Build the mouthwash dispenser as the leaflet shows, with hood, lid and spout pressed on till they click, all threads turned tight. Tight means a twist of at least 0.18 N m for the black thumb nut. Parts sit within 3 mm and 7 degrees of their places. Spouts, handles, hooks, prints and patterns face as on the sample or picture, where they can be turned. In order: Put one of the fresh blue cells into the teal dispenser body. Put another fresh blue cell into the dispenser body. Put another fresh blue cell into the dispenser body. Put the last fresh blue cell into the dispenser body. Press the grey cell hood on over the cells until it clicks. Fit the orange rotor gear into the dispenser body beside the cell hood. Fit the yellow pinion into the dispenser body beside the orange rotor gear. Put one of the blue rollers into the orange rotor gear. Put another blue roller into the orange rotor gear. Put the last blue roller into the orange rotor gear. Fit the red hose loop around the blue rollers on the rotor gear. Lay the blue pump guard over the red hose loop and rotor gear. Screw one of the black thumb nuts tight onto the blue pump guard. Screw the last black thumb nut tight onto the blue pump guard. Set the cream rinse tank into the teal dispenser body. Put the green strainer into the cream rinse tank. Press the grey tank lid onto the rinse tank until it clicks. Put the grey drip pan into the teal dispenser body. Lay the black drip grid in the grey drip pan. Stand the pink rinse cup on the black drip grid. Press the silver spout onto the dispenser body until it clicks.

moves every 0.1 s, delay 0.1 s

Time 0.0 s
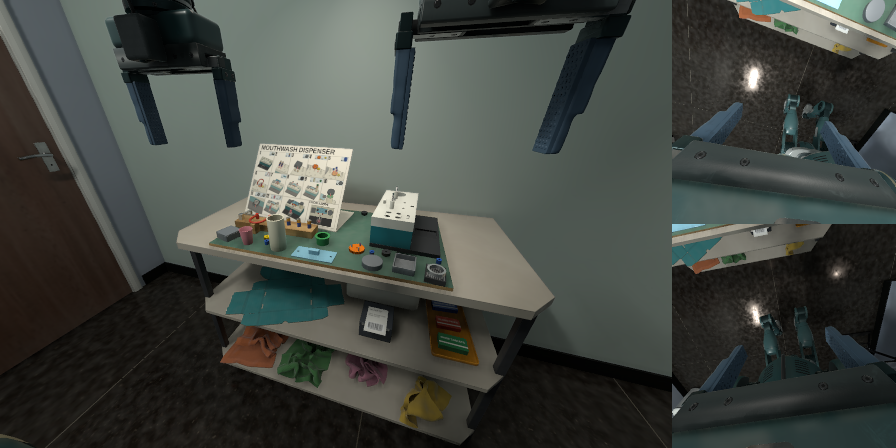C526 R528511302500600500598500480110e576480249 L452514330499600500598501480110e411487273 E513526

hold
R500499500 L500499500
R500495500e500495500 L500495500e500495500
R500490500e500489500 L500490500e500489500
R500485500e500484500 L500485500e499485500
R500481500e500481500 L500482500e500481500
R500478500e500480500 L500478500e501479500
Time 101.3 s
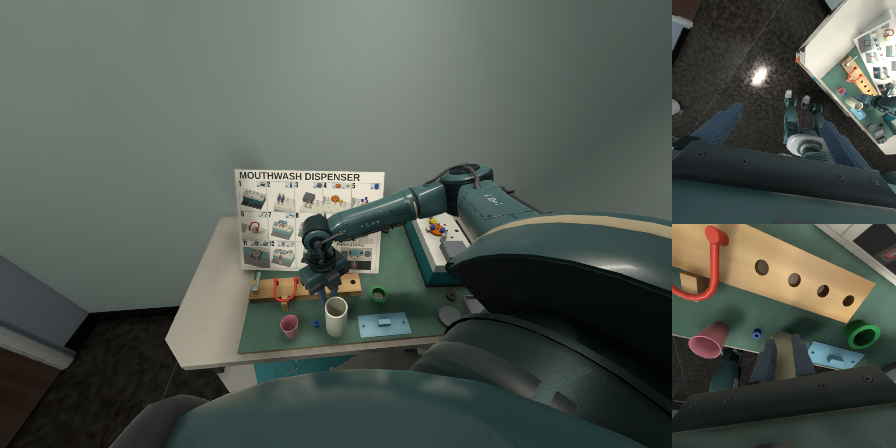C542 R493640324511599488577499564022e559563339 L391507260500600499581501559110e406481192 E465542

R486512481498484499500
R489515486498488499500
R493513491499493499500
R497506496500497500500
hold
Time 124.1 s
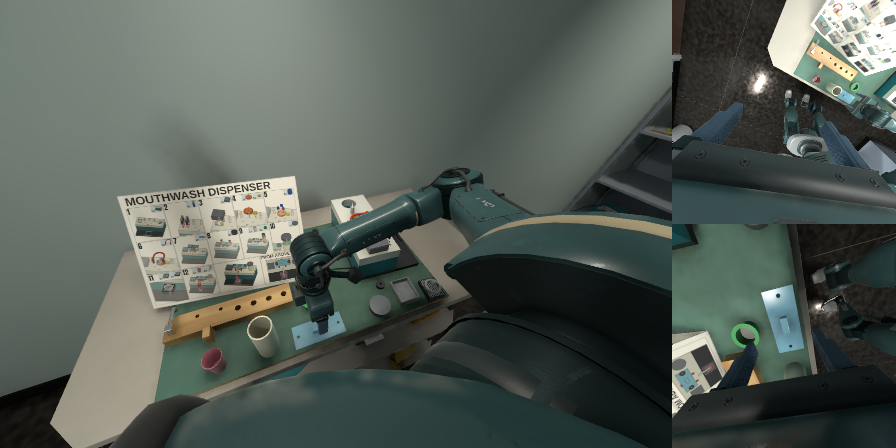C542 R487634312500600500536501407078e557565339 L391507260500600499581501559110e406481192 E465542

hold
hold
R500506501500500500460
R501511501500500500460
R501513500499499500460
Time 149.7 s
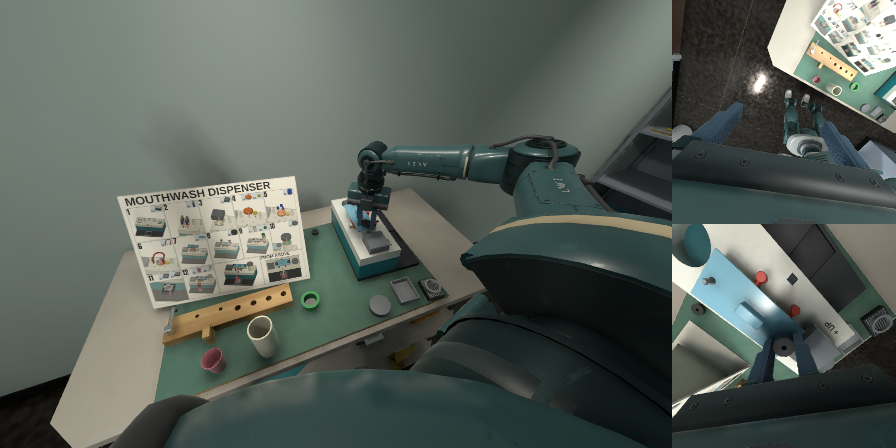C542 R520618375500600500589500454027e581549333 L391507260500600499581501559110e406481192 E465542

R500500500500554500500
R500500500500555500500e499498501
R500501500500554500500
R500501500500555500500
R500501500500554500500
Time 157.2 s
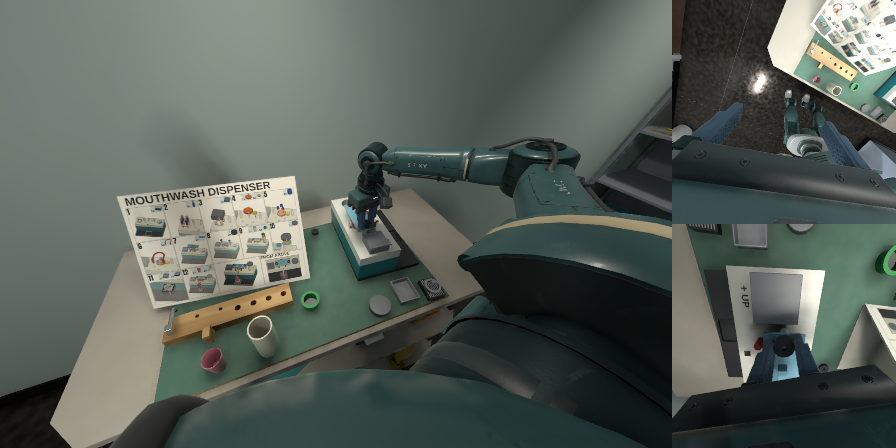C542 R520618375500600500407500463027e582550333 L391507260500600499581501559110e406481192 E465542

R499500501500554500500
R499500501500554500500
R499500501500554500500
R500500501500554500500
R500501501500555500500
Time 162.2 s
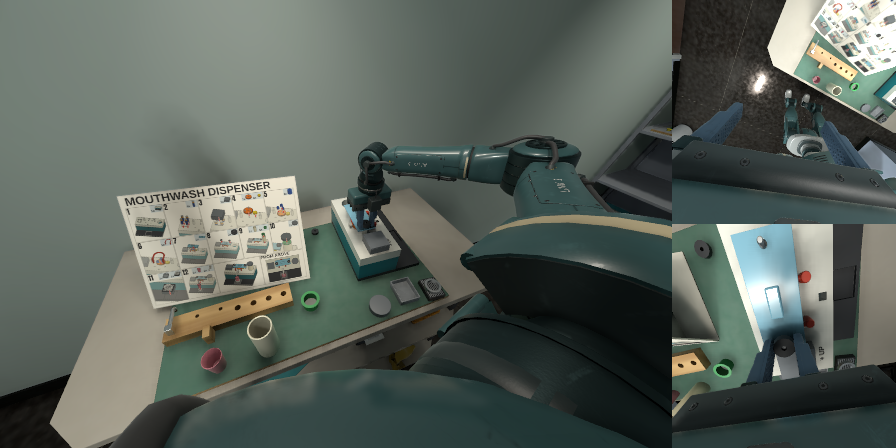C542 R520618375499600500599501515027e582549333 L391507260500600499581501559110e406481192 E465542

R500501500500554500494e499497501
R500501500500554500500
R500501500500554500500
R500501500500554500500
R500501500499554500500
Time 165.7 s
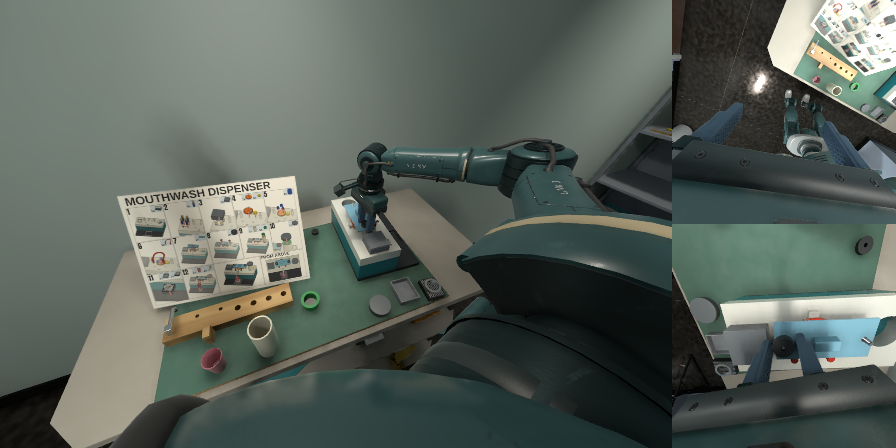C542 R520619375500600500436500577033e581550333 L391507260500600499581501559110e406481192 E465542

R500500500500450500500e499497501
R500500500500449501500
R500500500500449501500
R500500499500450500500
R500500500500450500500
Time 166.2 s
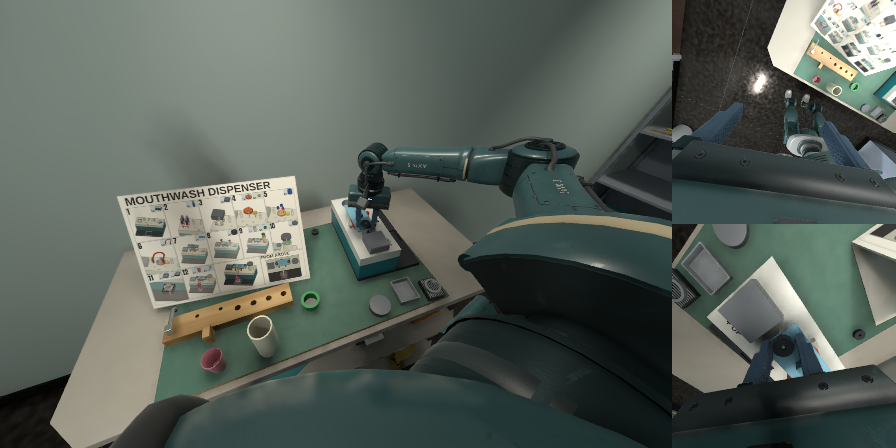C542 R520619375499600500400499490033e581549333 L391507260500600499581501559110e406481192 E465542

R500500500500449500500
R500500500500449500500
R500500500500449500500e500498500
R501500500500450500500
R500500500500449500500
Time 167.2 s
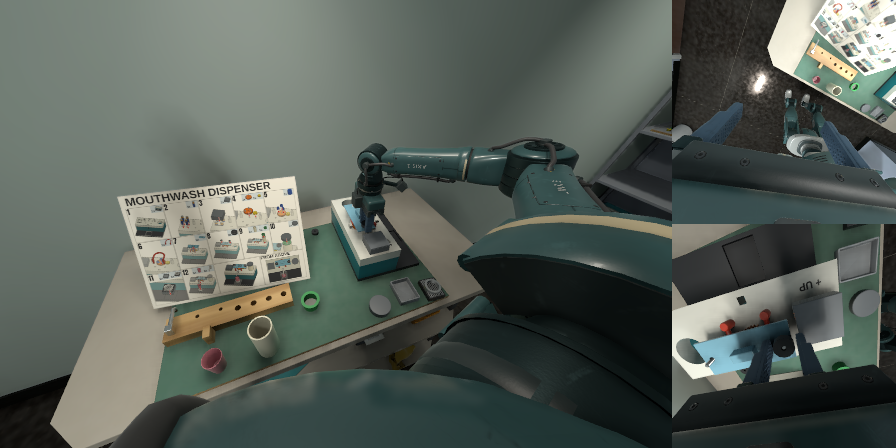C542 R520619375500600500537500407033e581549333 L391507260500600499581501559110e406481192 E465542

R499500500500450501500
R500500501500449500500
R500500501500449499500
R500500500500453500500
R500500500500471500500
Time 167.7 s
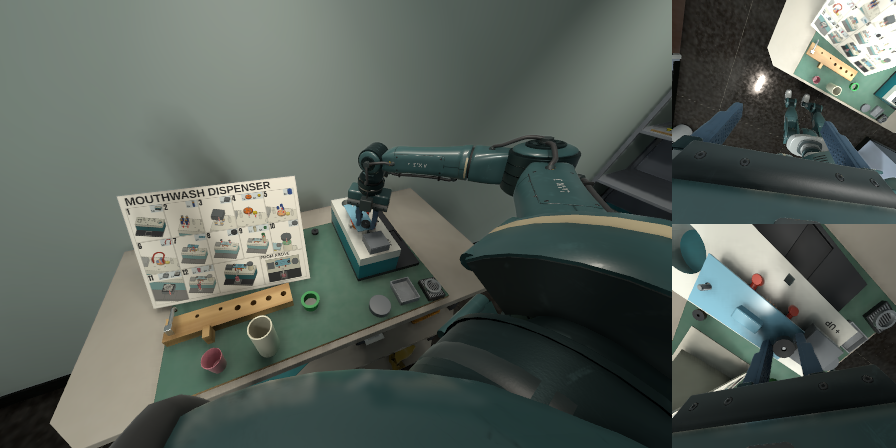C542 R520619375500600500599500486033e582549333 L391507260500600499581501559110e406481192 E465542

R500500500500490500500
hold
hold
R500500500500523500467
R500500500500545500500
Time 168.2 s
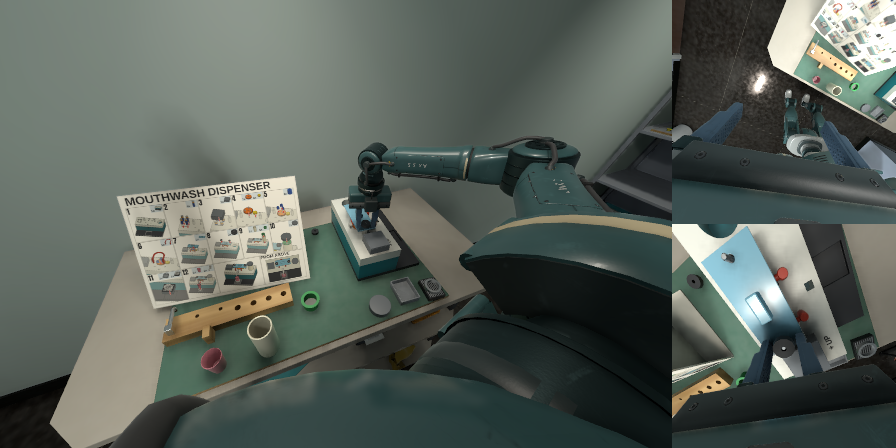C542 R520619375499600500600501499033e582549333 L391507260500600499581501559110e406481192 E465542

R500500500500552500500e500498500
R500500499500553500500
R500500499500554500500
R500500499500552500500
R499500500500552500500
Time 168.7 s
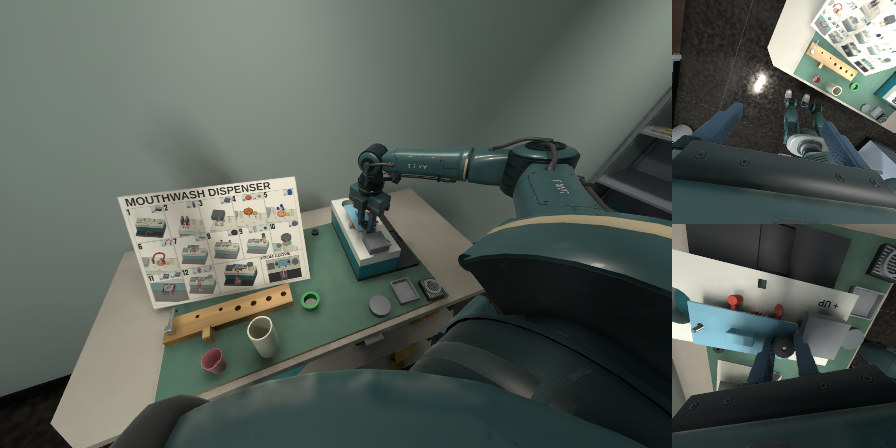C542 R520619375499600500553501415027e582550333 L391507260500600499581501559110e406481192 E465542

R499500500500552500500
R499500500500553500500e499498501
R499500500500553500500
R499500500500553500500
R499500500500553500500
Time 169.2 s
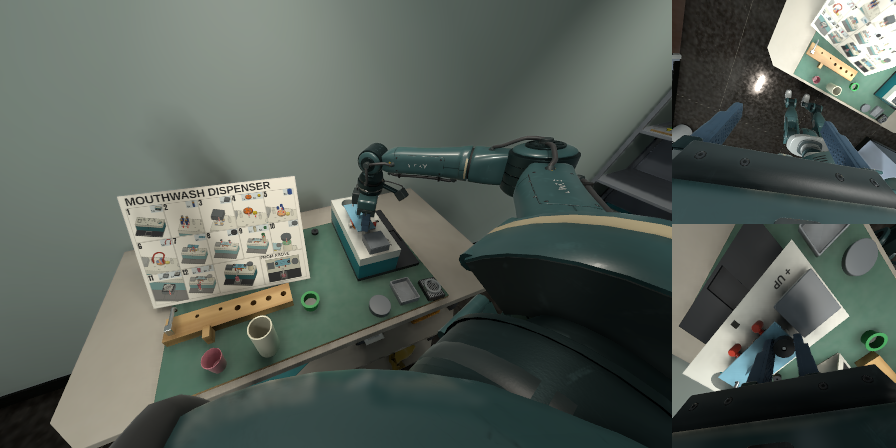C542 R520619375500600500457500409027e582549333 L391507260500600499581501559110e406481192 E465542

R499500500500553500500
R499500501500553500500
R499500501500553500500e500498500
R499500501500553500500
R499500501500553500500
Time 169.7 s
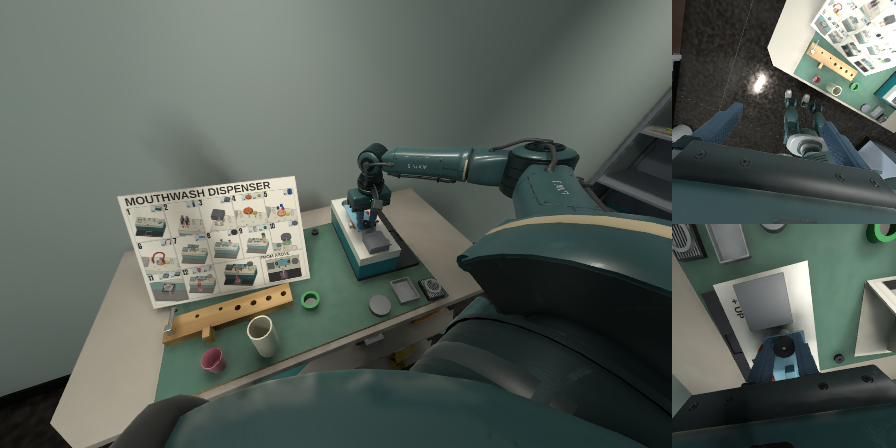C542 R520619375500600500401500488027e581549333 L391507260500600499581501559110e406481192 E465542

R499500501500552500500
R499500501500552500500
R500500501500552500500
R500500501500553500500e500499500
R500500501500553500500
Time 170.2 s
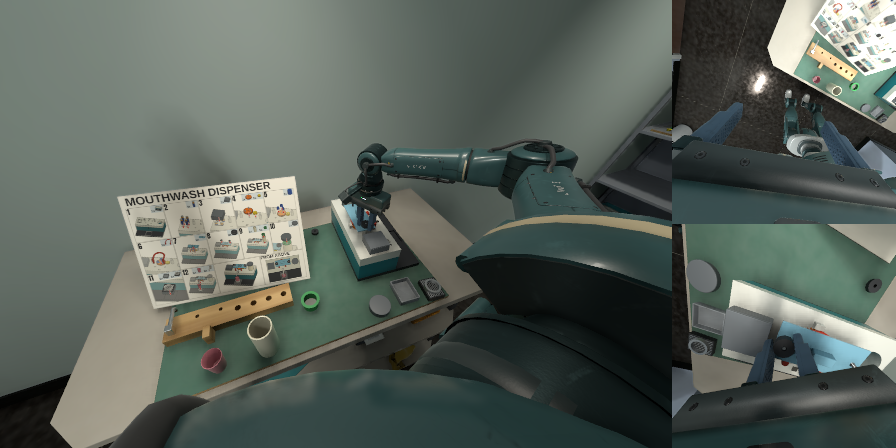C542 R520619375500600500436500577027e581550333 L391507260500600499581501559110e406481192 E465542

R500500501500553500500
R500500501500550500500
R500500501500532500500
R500500501500512500500
hold
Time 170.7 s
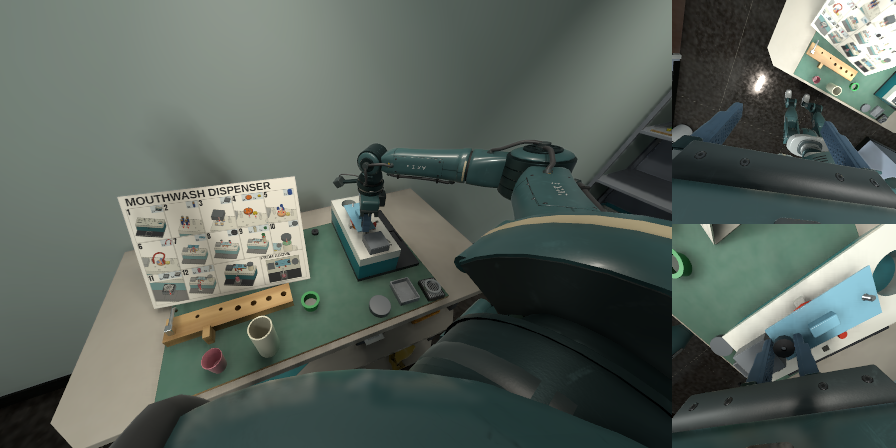C542 R520619375500600500506500600027e581551333 L391507260500600499581501559110e406481192 E465542

hold
R500500501500501500510
R500500501500501500508
hold
hold
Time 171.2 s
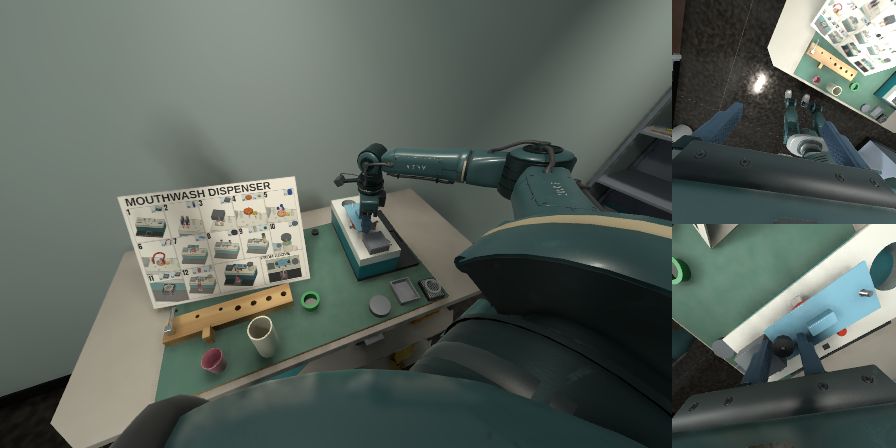C542 R520619375500600500508500600035e581551333 L391507260500600499581501559110e406481192 E465542

R500494499
R500483500
R500471500
R500462500e504486499
R500457500
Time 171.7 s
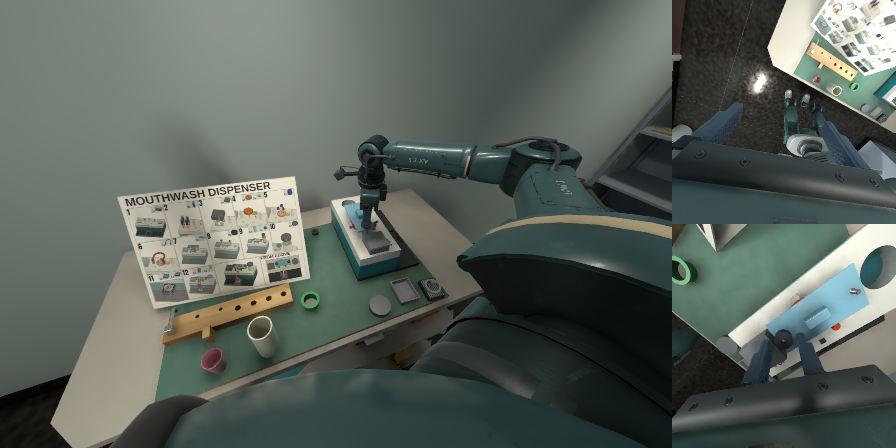C542 R520610375500600500508500600035e582547333 L391507260500600499581501559110e406481192 E465542

R500455500
R500457500
R500462501
R500474500
R500488500
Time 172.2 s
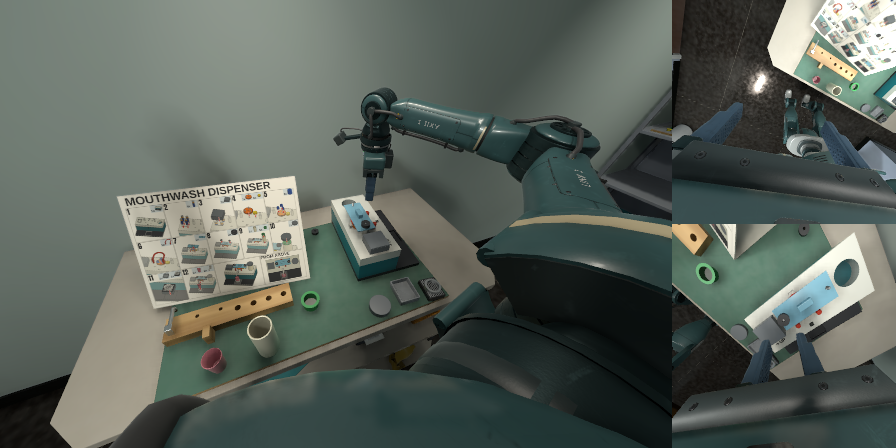C542 R520587375499600500508500600035e582541333 L391507260500600499581501559110e406481192 E465542

hold
hold
B500500501
B499496510
B496490527
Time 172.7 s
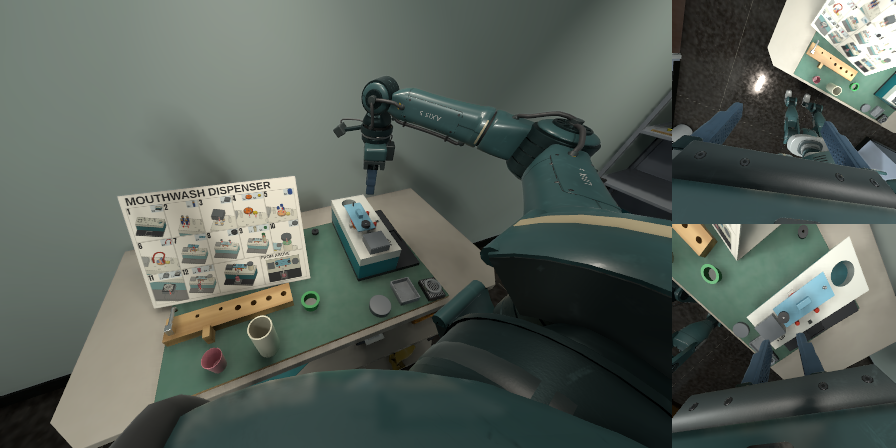C542 R520585375500600500508500600035e582541333 L391507260500600499581501559110e407481192 E465542

B494484544
B493480556
R500500500 B493478560
B493479557
B494483547
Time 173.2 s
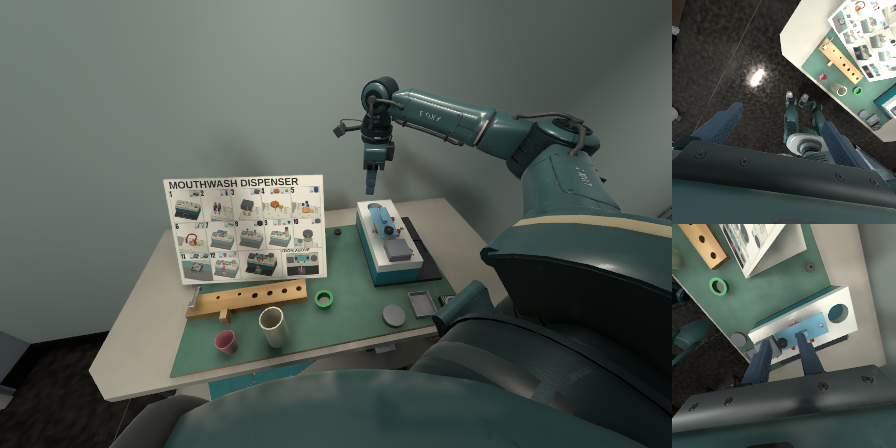C542 R520585375500600500508500600035e583541331 L391507260500600499581501559110e404481194 E465542

B496489531
B498495513
B497497512
B494493525
B490486543
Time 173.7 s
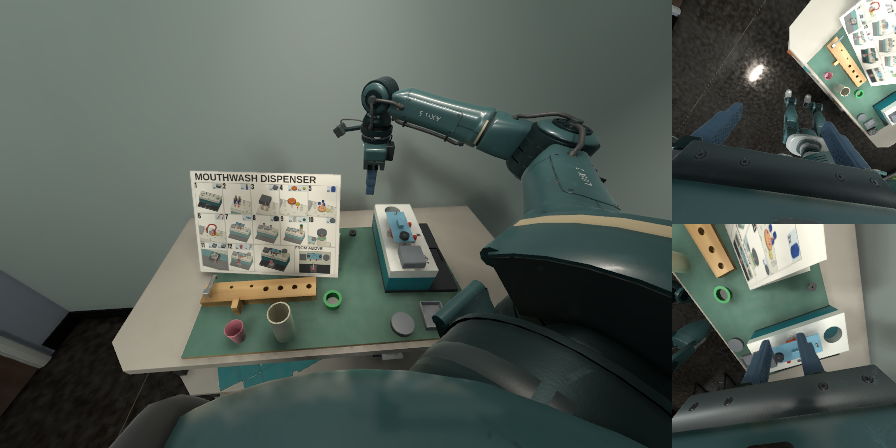C542 R520585375500600500508500600035e582541333 L391507260500600499581501559110e407481192 E465542

B487482555
B486481559
B487482556
B490486544
B494491528
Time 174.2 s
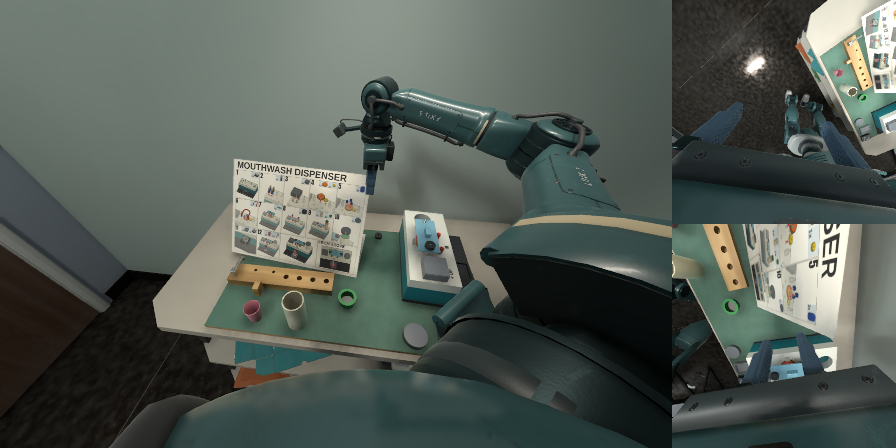C542 R520585375500600500508500600035e582541334 L391507260500600499581501559110e406481192 E465542

hold
hold
hold
hold
hold
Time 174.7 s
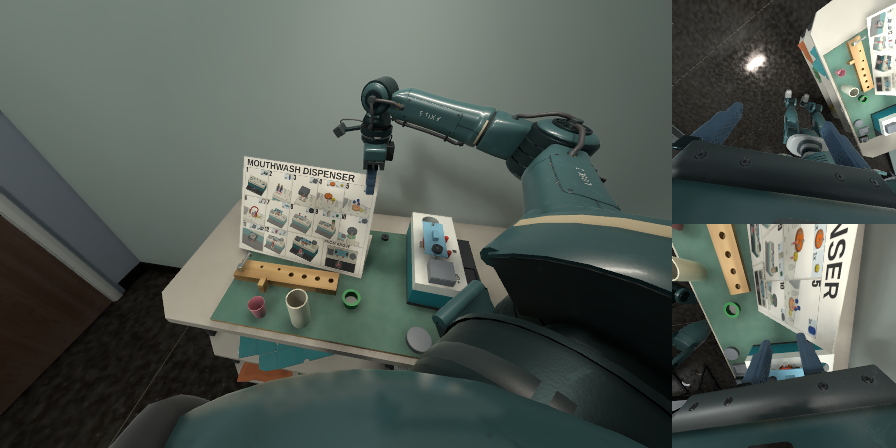C542 R520585375500600500508500600035e582541333 L391507260500600499581501559110e406481192 E465542

hold
hold
R510497498500496500500
R522496497500492500500
R532503499500488500500
R536512503500484500500
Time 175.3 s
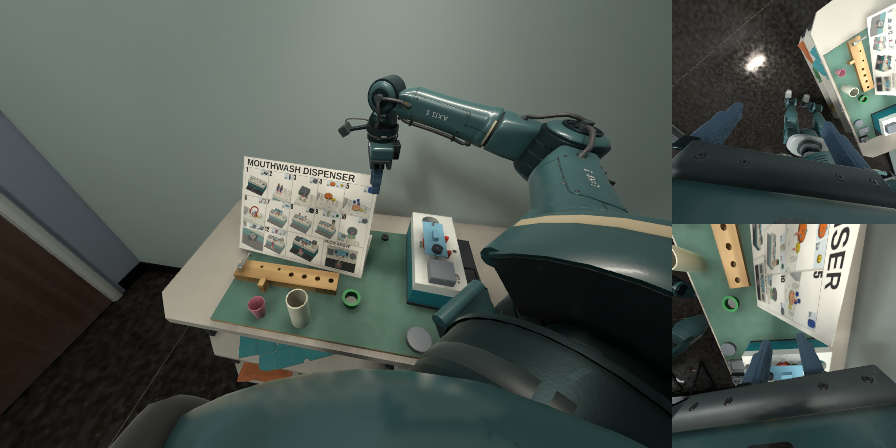C542 R526584375500600500500500600035e588542330 L391507260500600499581501559110e406481192 E465542

R533518510500482500500
R527520518500482500500
R519522527500482500500
R512523534500482500500
R508527536500482500500
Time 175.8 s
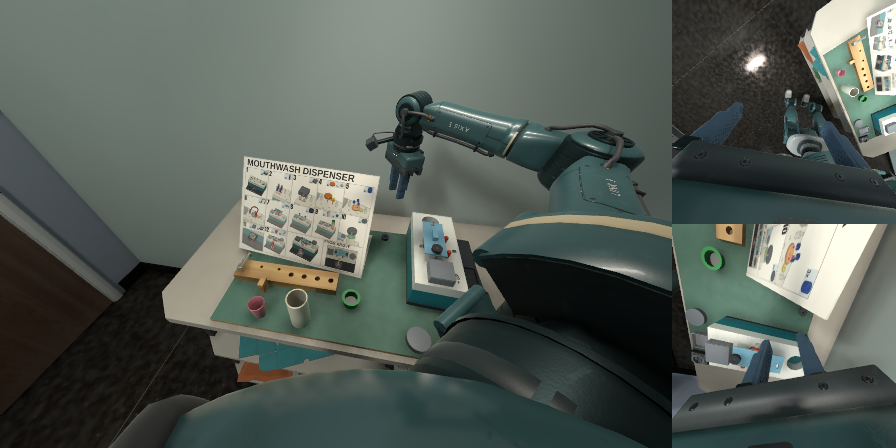C542 R540594383499600500470500595035e591544327 L391507260500600499581501559110e406481192 E465542

R506532534501484500500
R503541522501491500500
R501549509501496499500
R500551502
R500552500
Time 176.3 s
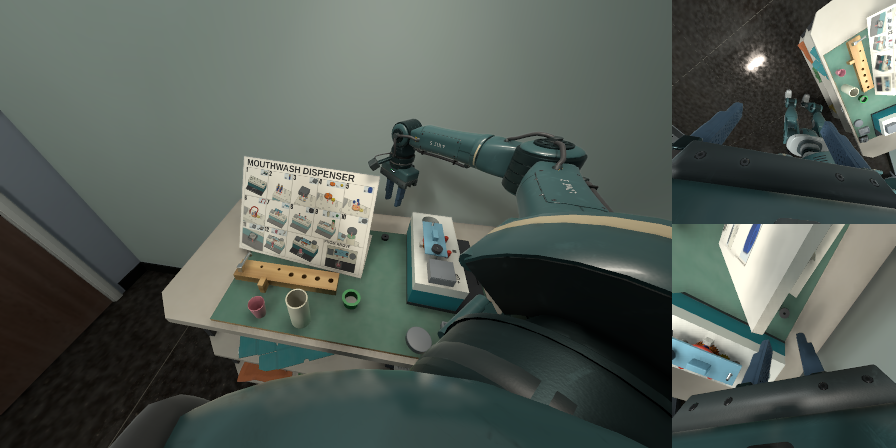C542 R543614397500600500449500586035e582549333 L391507260500600499581501559110e406481192 E465542

R499552500e488514505
R500550500
R500543500
R500534499
R500519500
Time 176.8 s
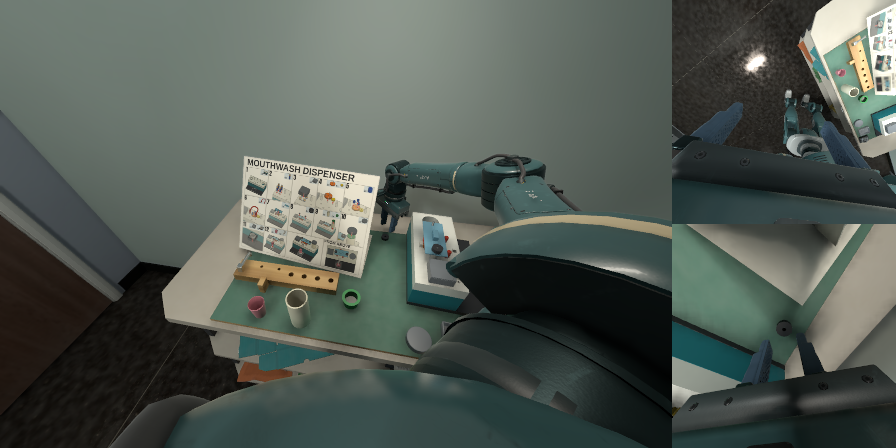C542 R543644397500600500449500586035e574560335 L391507260500600499581501559110e406480192 E465542

hold
hold
hold
hold
hold
R500509500
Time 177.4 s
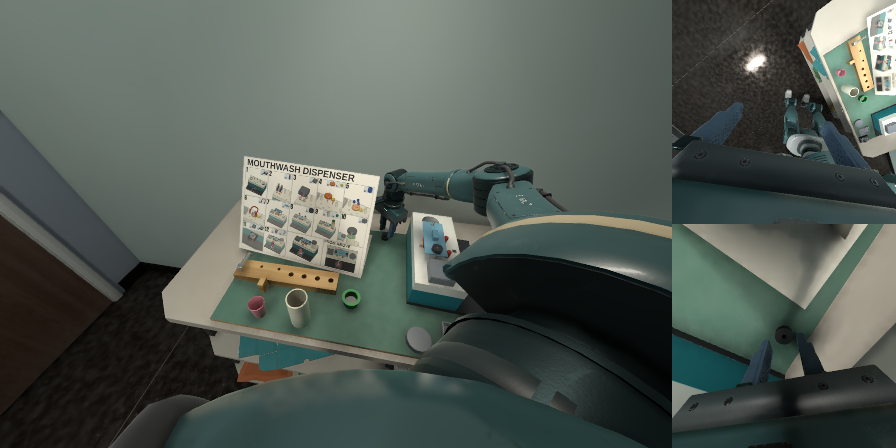C542 R543646397500600500449500586035e574560335 L391507260500600499581501559110e406480192 E465542

R499517500
R499517500
R499513500500500501500
R500507500
hold
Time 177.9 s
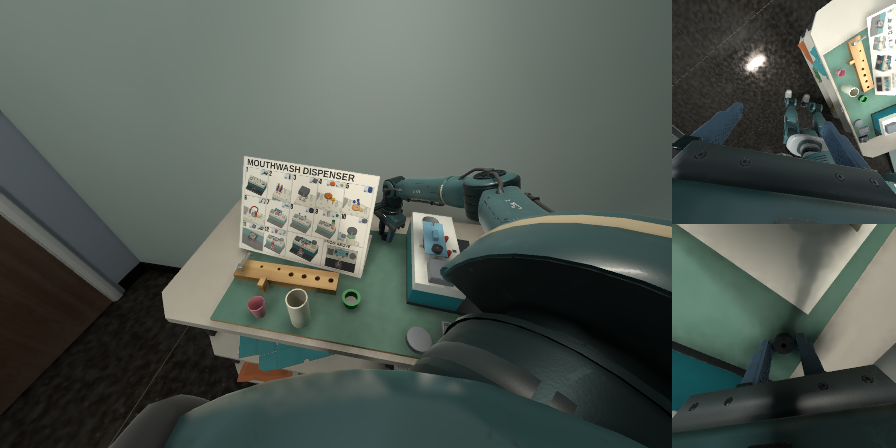C542 R543654397499600500450500586035e571564335 L391507260500600499581501559110e406480192 E465542

hold
R500500500500500500465
hold
hold
hold
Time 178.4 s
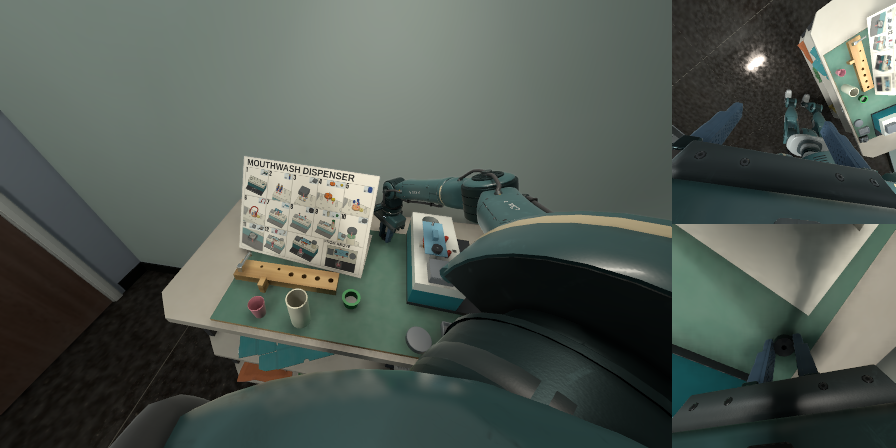C542 R543654397499600500450499586025e570564335 L391507260500600499581501559110e406480192 E465542

R500498500
R500486500
R501473499
R505461496500498500500
R509453493499495500500
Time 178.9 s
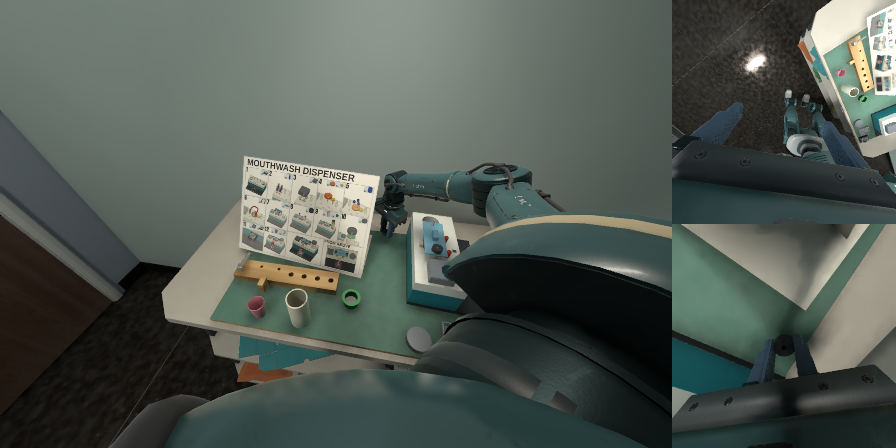C542 R544643396499600500448499586025e577558334 L391507260500600499581501559110e406480192 E465542

R513450492499493500500
R515452490500491500500
R519454487500489500500
R524458484499487500500
R528467481499484500500
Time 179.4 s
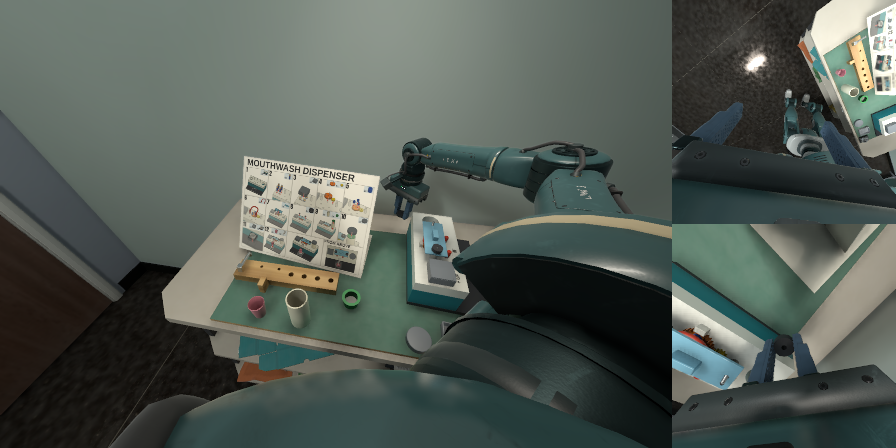C542 R552619391499600501435499576025e589549328 L391507260500600499581501559110e406480192 E465542

R530477479499482500500
R531487479499482500500
R530495480500483500500
R524504484500487500500
R516508489500488500500
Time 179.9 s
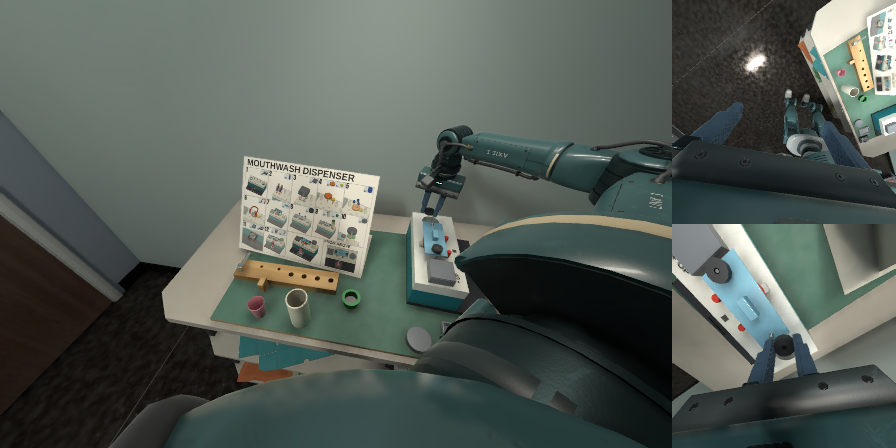C542 R570611379499600500413499550025e605544314 L391507260500600499581501559110e406480192 E465542

R508506495500474500500
R503503499500458500500
R501501500500451500500
R500500500500450500500
R500500500500450500500
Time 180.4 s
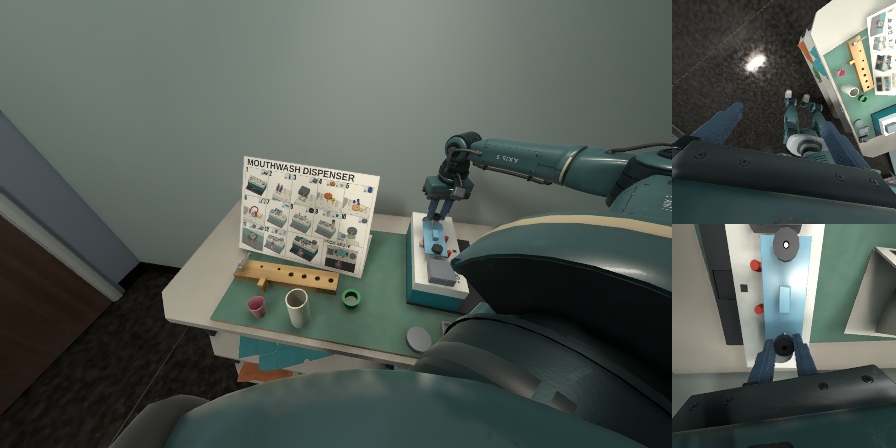C542 R572612378499600500401499487025e606543312 L391507260500600499581501559110e406480192 E465542

R499500500500450500500
R499500500500450500500
R500500500500449500500
R500500500500450501500
R500500500500450501500
